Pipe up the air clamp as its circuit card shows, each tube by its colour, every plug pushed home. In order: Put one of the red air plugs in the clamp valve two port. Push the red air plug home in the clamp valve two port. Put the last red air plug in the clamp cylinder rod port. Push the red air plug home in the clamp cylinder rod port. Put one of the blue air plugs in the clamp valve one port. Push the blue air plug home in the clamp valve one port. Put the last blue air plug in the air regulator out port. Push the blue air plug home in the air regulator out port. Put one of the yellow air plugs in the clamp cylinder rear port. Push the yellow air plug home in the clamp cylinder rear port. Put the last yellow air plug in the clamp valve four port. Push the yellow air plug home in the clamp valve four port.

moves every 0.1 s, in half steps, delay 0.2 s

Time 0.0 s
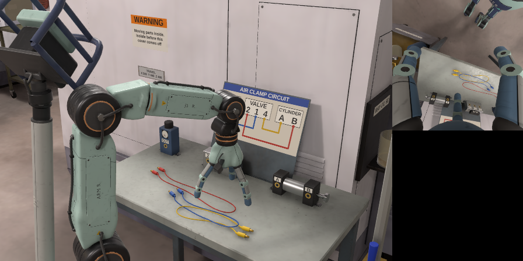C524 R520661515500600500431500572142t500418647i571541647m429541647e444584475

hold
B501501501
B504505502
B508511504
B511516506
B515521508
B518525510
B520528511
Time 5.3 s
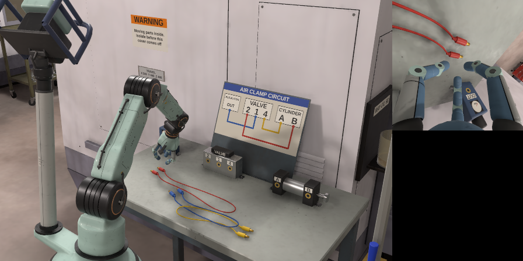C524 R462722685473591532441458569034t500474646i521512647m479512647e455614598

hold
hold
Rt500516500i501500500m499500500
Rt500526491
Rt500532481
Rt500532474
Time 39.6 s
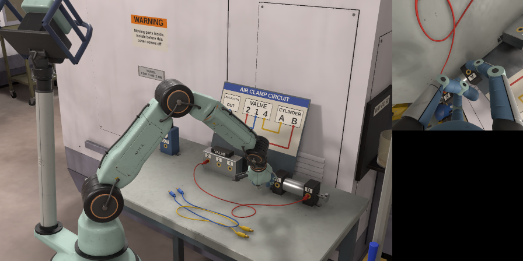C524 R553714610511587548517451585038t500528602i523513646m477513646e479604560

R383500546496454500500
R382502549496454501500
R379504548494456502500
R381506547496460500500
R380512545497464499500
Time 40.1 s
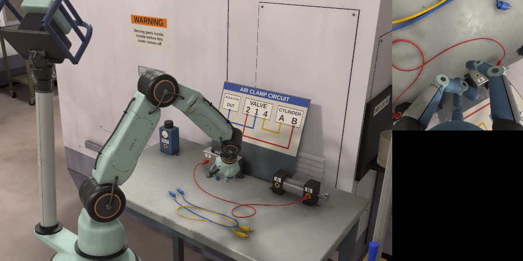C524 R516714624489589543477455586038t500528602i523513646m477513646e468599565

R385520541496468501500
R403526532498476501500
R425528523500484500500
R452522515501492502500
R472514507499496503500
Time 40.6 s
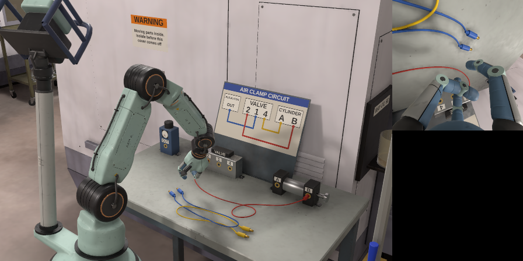C524 R488720634480591537455458579038t500528602i523513646m477513646e460597570

R486508503
R494502502500500500500
R498500501
R500500500
hold
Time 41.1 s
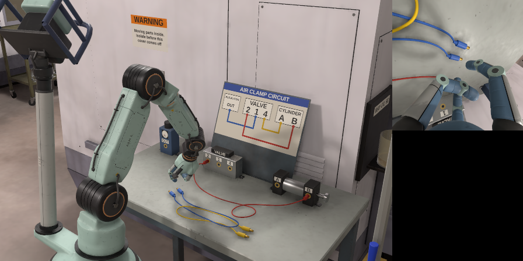C524 R484722635478591536454458578038t500528602i523513646m477513646e460598571

hold
R501518502500498500500
R501536502500496500500
R501548504500496500500
R501548504
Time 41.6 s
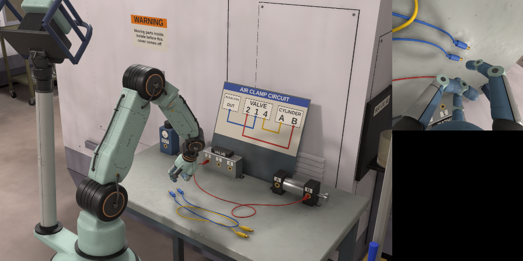C524 R484726635478591536453458577038t500528602i523513646m477513646e462600574

R501544502500498500500
R500536500
R500526500
R500516500
R500508500
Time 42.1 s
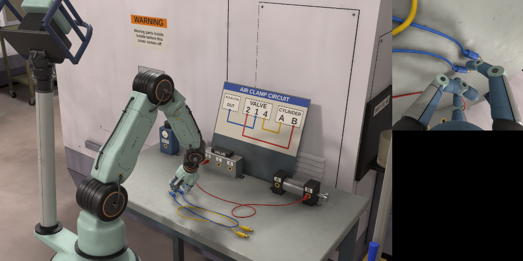C524 R484737635477591535452458577038t500528602i523513646m477513646e467605580

R499506498500500500500i499500501
R498504501i499499501m499500501
R498504501i499498501m499499501
Ri499497501m500498501
R498500501
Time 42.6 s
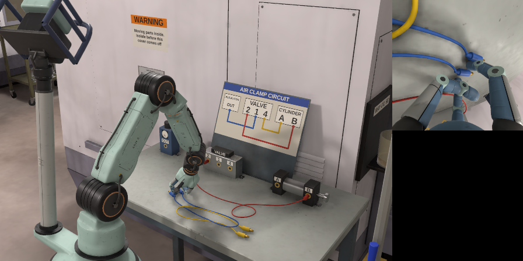C524 R484737635477590536451457576039t500528602i523514647m477514646e467606580

R498494501m501498501
R498494501500498500500
R500498500i501501499m500501499
Ri501502499
hold
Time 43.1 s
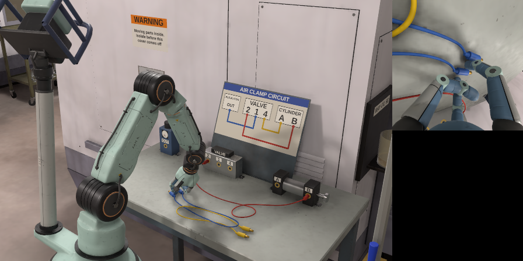C524 R483736635477590536451457576036t500528602i522511647m477512648e467605579

Ri491496500m509495500
Ri483491494m517491494
Ri481489491m519490491
Ri481489488m519489488
Ri481490487m519491487
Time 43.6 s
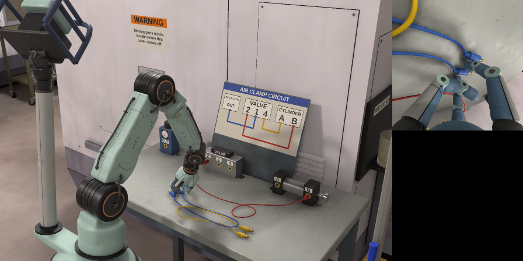C524 R484736635477590536451457576021t500528602i512506644m487506644e467605579

Ri480494487m520494487
Ri479497487m521497487
R500500500
Rt500500499
hold
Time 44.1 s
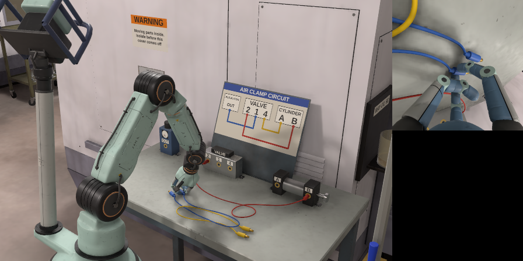C524 R484736635477590536451457576019t500528602i512501642m488501642e467605579

hold
R500478500500504500500
R501454502500510500500
R514434518500532500500
R530428538498558501500
R539448549498570501500
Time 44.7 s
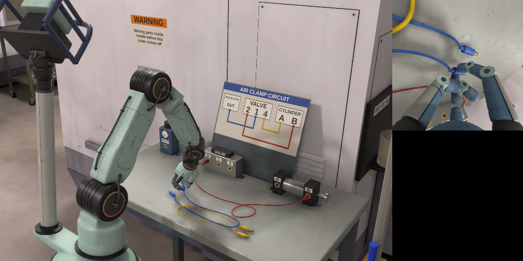C524 R485727637481590538461457581019t500528601i512501642m488501642e462600575

R544472556500572500500
R538490554500566500500
R532498548500556500500
R527500541500546500500
R526502537502542499500
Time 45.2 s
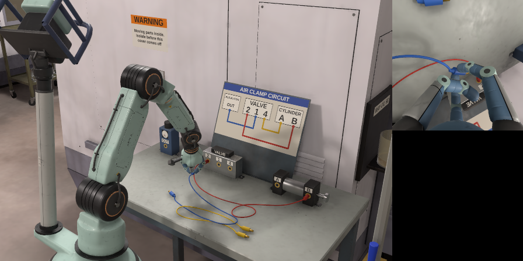C524 R497720652508591541518458589019t500528601i512501642m488501642e458599576

R523504536500538500500
R523506536500534500500
R523516536500534500500
R526524537502534499500
R527530541502528499500
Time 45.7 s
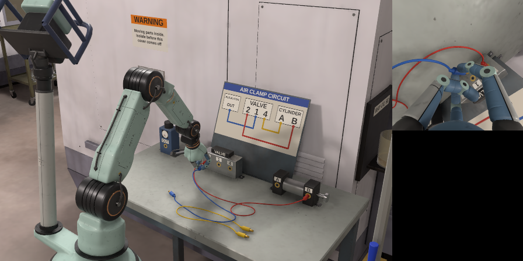C524 R503721661520591537544458579019t500528601i512501642m488501642e459604584

R525528542500520500500
R521518532500512500500
R517506521
R511502511
R504500505
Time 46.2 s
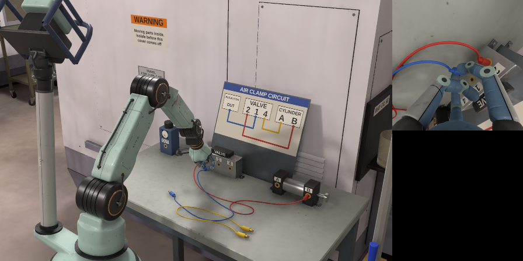C524 R510727671526591533556458571019t500528601i512501642m488501642e462612593

hold
R501500502
hold
hold
R513498495499500498500
R522496491
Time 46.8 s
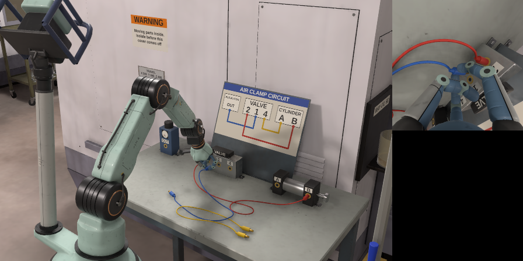C524 R510727672526591534556458571019t500528601i512501642m488501642e462613593

R526496494
R523496499
R517498504498502501500
R512500508
R508500510
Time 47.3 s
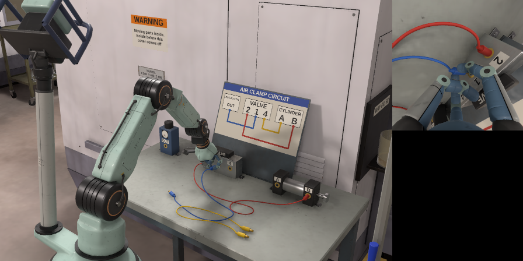C524 R516726671526591533556458571019t500528601i512501642m488501642e465614593

R508498510
R509500512
R509500512
R511500513
R512500515
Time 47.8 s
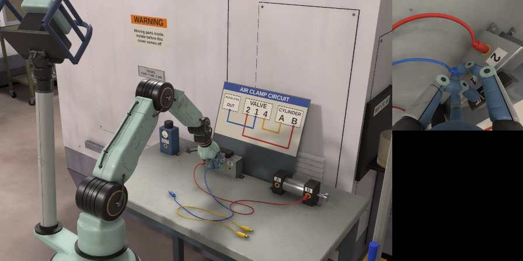C524 R518726674526591532557458571019t500528601i512499641m488500641e466616594

R510500513
R506502509
R503500503
R500500500
hold
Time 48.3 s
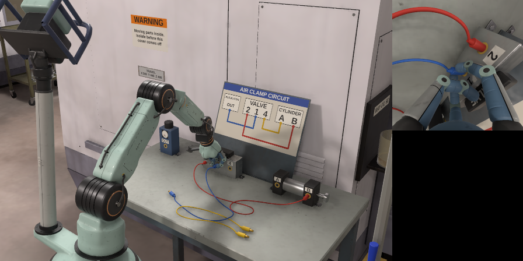C524 R519726675526591532557458571019t500528601i512497640m488498640e466618595

hold
Rt500500501i499503498m501503498
Ri509505498m491505498
hold
Ri509505498m491505498
Rt500500499i508508504m492507504
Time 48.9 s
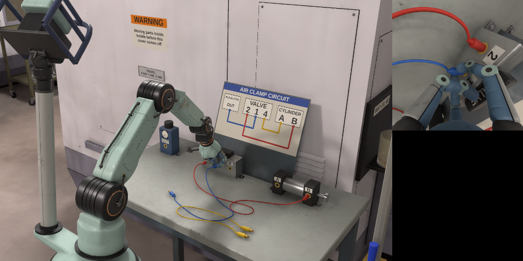C524 R520726675527591532557458571025t500528602i517501638m483502638e466617595

Ri500506505m500506505
Ri495504504m505503504
Ri495502504m506502504
Rt500500501i498502504m503502504
hold
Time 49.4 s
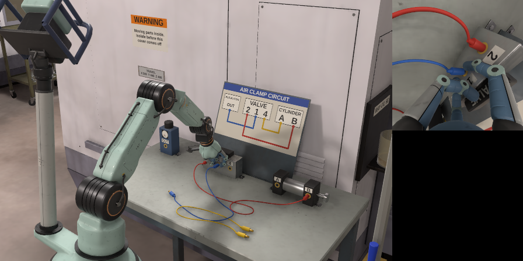C524 R520726675527591532557458571030t500528601i518508643m481508643e466617595

Ri500502502
Ri499503502
R499502498502500499500i498503502
R496504489507500495500i498504501
R490504480510500492500i497503500
R487502477511500489500i500499499
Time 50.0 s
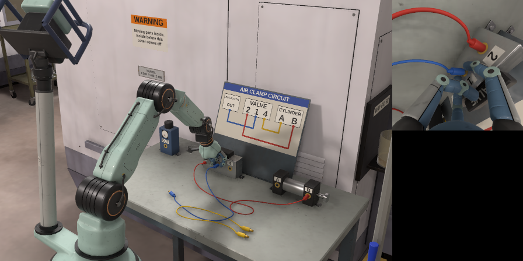C524 R519727675527590534556457571031t500528602i518512648m482510646e466616594

R486504480510500492500
R489502487507500495500i502495498
R493502494i501498499
hold
R500500500500500500500
